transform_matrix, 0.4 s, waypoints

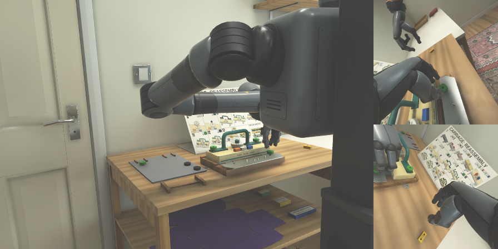R 574 -272 122, -1 0 -100, 70 71 -1, 31, tips 17 23 124, 26 70 125, 6 71 125, -13 40 66. L 454 -84 77, 1 0 -100, -48 88 -1, 27, tips 17 -25 123, 25 -69 125, 6 -69 125, -13 -40 66. Base. Camera -501 467 356, 96 -23 -18, -24 -97 -4
right matrix: -0.710 0.704 -0.007 0.574 0.704 0.710 -0.002 -0.272 0.003 -0.007 -1.000 0.122; gripper: 0.031; thumb: 0.017 0.023 0.124; index: 0.026 0.070 0.125; middle: 0.006 0.071 0.125; ring: -0.013 0.040 0.066
left matrix: -0.878 -0.478 0.008 0.454 -0.478 0.878 -0.003 -0.084 -0.006 -0.006 -1.000 0.077; gripper: 0.027; thumb: 0.017 -0.025 0.123; index: 0.025 -0.069 0.125; middle: 0.006 -0.069 0.125; ring: -0.013 -0.040 0.066
base: 0.000 0.000 0.000

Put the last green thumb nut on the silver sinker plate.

right matrix: -0.710 0.704 -0.007 0.587 0.704 0.710 -0.003 -0.272 0.003 -0.007 -1.000 0.122; index: 0.025 0.070 0.125
left matrix: -0.879 -0.478 0.008 0.468 -0.478 0.879 -0.003 -0.084 -0.006 -0.006 -1.000 0.078; index: 0.026 -0.069 0.125
base: -0.012 0.000 0.000
